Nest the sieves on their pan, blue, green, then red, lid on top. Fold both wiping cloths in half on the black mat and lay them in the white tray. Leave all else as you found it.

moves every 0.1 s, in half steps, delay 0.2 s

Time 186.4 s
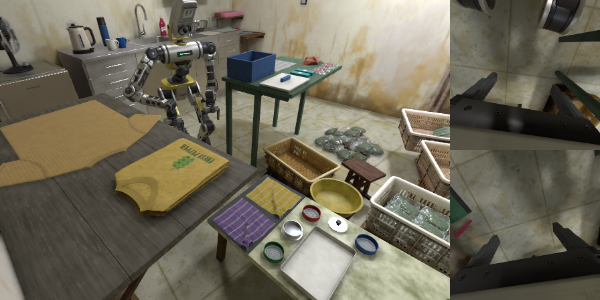C535 R410704595500600500585500552110e343638620 L469706647500600500585500552110e470665718

hold
R514492492498492502500 L501496492498504500500
R536482482493480505500 L504488480494510499500
R558468470486466508500 L505480464490518498500
R576456461484456509500 L507472450486526497500
R583444456482450511500 L507464442485532495500
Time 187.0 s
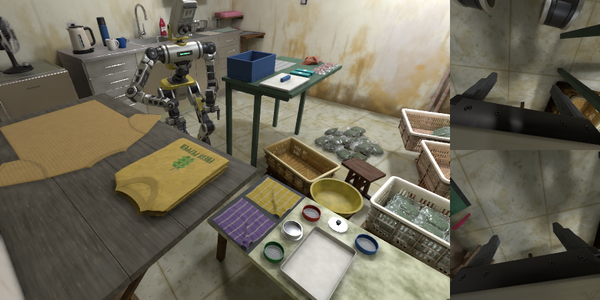C535 R415701592498600496579504561110e347639619 L470704644501600497588501548110e470665716

R580436454479450512500 L507460438485534495500
R572428452479450512500 L508458436483534493500
R566420453481452515500 L509456439483534491500
R559412454481454515500 L509454441486534489500
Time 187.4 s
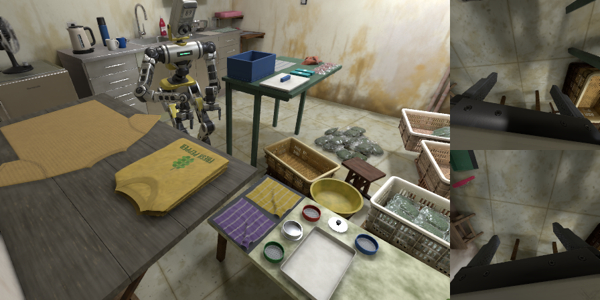C535 R432688583493598481551520584110e364636611 L471696631502599485597502525110e475663709

R553408455479456514500 L509452443486532487500
R544404457479456516500 L506448444486532485500
R540400461481458517500 L506446446487532483500
R534398461483460517500 L506446448488532479500
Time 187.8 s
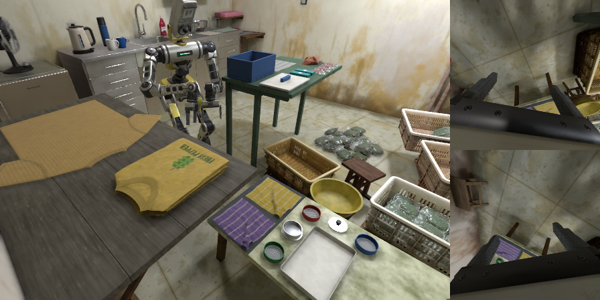C535 R445669572492593463517537591110e377626605 L473686618506596474600494500110e481659700

R527396464482462519500e528434481 L505444450488530477500
R522392468482462521500e519432483 L505440452490528478500
R517390473484462521500e519436487 L506440454490528476500
R513390476484464521500e510436490 L506438456491526474500
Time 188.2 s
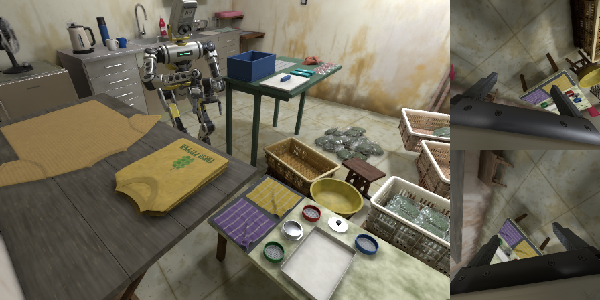C535 R451649565493587451488548587110e384613600 L474675608512593464596480480110e485653692

R508388479484466521500 L506436458491526472500
R503386482483466523500 L503434462493524470500
R501386486485466524500 L505434464493522470500
R494388489485468524500 L504434466494522468500
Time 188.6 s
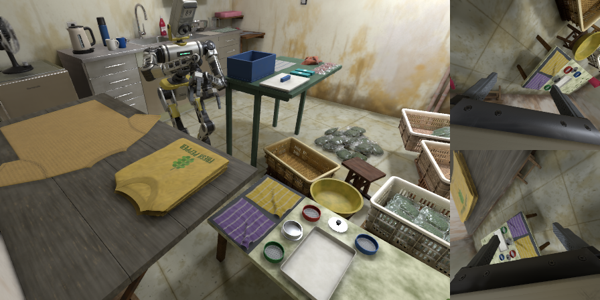C535 R454622559495578437453554570110e387599598 L476660597523586454582457462110e489646683

R489388492485470526500 L502432468496520467500
R486388497485470526500 L502428470496518467500
R482388501485468526500 L503428472494516464500
R477388506485468528500 L502428476495514462500
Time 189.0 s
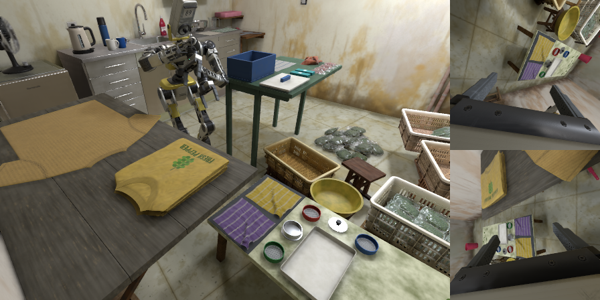C535 R453597557497569428429549550110e386585598 L476645590535577446563438452110e491637675

R474390509485470528500e469426513 L500426480497514463500
R469392515485472528500e464422518 L499424482497512463500
R464394518485472528500e457424523 L501424484497508463500
R463398522486472530500e456430527 L501422486495506460500
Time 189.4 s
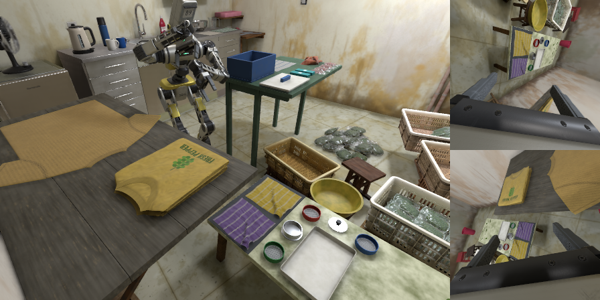C535 R448576558501562421412538529110e382571599 L477631586547565440540424449110e492627669

R461396523486472530500e461444525 L498422489495506460500
R459398525484472530500e463456524 L498426491497506463500
R459400525485472528500e463460524 L498430491496504465500
R465414524487476524500 L499444494497504471500
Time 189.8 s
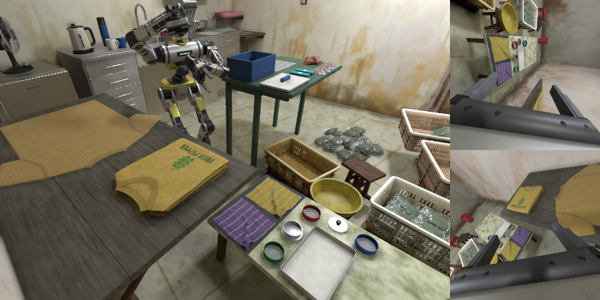C535 R439550564507553415401517503110e373556605 L476612582561545435510414450110e492616663

R472434517490482519500 L499460496498502479500
R484462509494490511500 L501478496498502489500
hold
R500498500500500502500 L500498500500500500500
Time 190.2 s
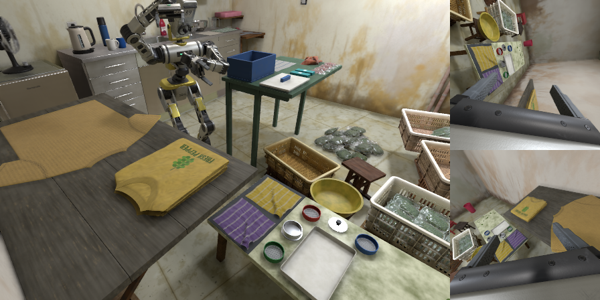C535 R432533568513547412401500486110e366549609 L476601581567531433492413452110e492609661

L500500500
hold
B502500500
B509500502
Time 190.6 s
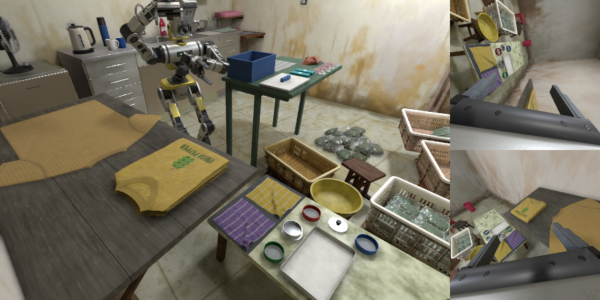C535 R432532568512546412401499485110e366548610 L476601581567530432492413452110e492608661

B518500504
B527500505
B536500506
B544500508
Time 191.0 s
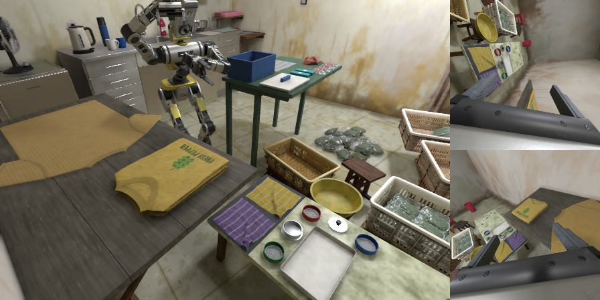C535 R435532564513546412401499485110e369548606 L480601577568530433492412452110e494608658

B550501509
B556501510
B561501511
B564500512
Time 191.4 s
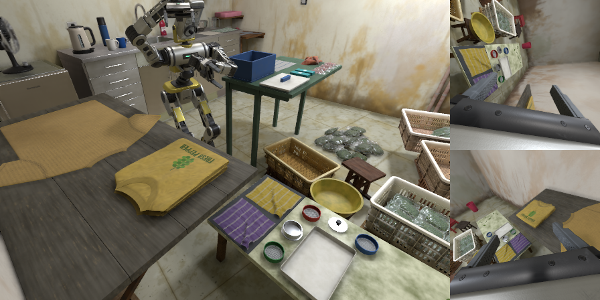C535 R447532551515546413402499483110e381548590 L491601564569531434493413452110e505608644

B567501513
B569501513
B569501513
B568501513
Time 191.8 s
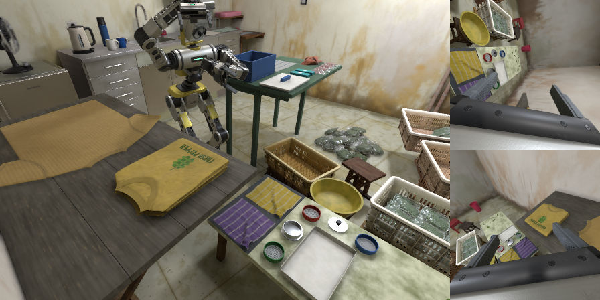C535 R468532528518546413402499479110e400548565 L511601544571531437495413452110e522608624

B566501512
B564500512
B559500511
B554501510
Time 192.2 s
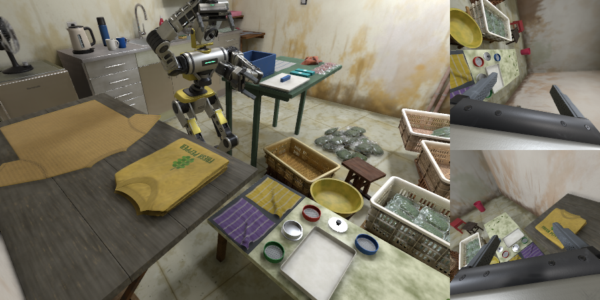C535 R494532503522546414403499475110e422548540 L537601520574531440497413452110e542608603

B547501509
B540500508
B532500506
B524500504
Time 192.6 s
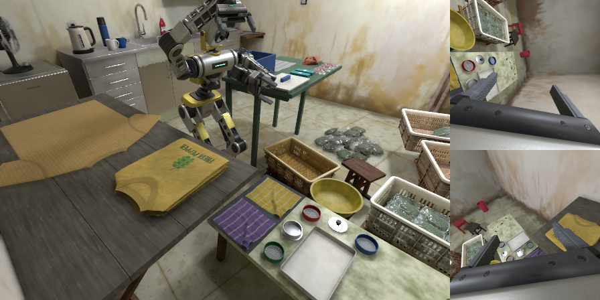C535 R513532486524546415404499472110e440548520 L555601505576531442498413451110e558608587

B515500503
B507500501
hold
hold
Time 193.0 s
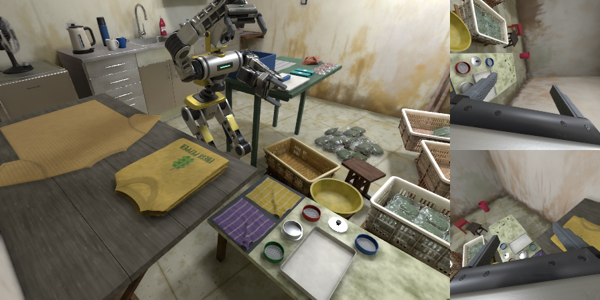C535 R520532479525546415404499471110e449548511 L562601498576531443499413451110e566608580

hold
hold
B500500499
B502500492
B507500476
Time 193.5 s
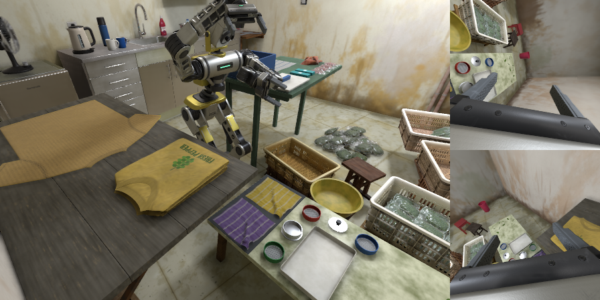C535 R520532479525546415404499471110e449548511 L562601498576531443499413452110e566608580

R498500498 L498500498 B512500459
B515499445
R496500499 B517499437
L498500500 B517499436
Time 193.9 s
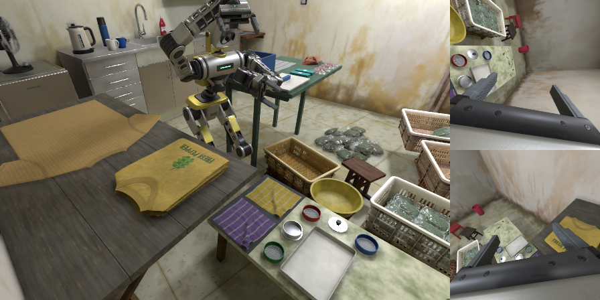C535 R510532474517546413402499480110e443548511 L553601489571531437495413452110e565608572

B516499440
B513499450
B510500465
R502500500 B505500483
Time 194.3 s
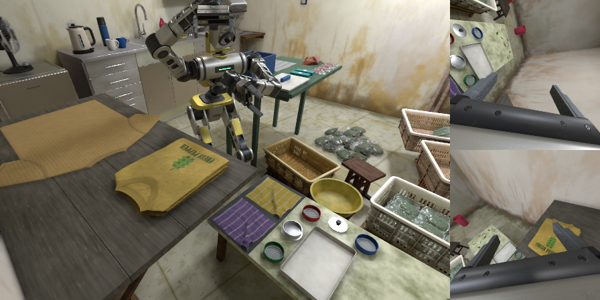C535 R486532465501546411400499498110e428548514 L532601471558531425486413454110e559608551

R504500501 L504500501 B501500495
R504500501 B499500499
B500500498
B502500495
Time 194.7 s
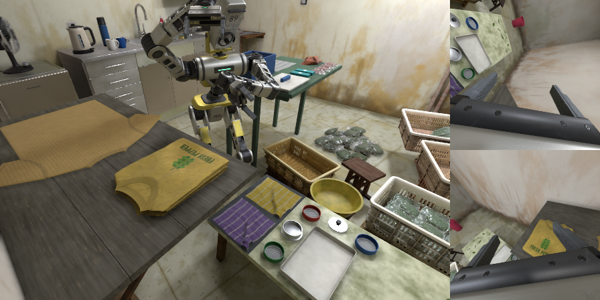C535 R480532463497546411400499503110e423548515 L526601467554531422483413454110e556608543

B502500493
R500500500 B502500491
B503500490
B504500488
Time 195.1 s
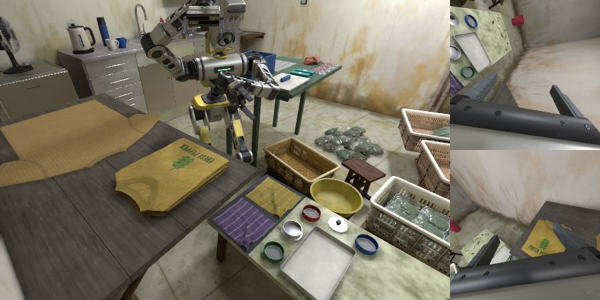C535 R479532463496546412400499504110e422548516 L524601467553531421483413455110e555608542

B504500487
B503500486
B504500486
B504500485
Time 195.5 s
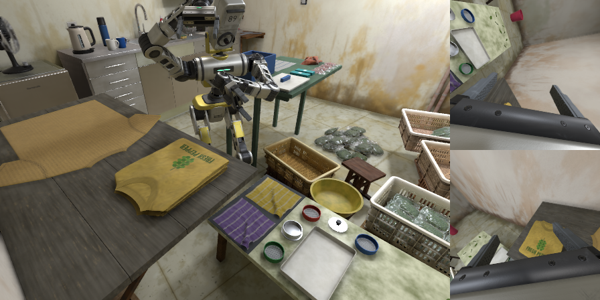C535 R473532462492546412400499508110e419548517 L519601464550531419481413455110e553608538

B504500484
B504500483
B505500482
B505500482
